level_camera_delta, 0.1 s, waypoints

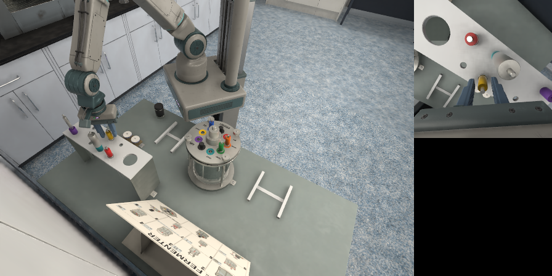R -345 602 509, 0 100 0, -99 0 -13, 32. Base. Camera 840, 2 77 64, 100 -3 0

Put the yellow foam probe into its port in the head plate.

R500500500500500500468 B500500500
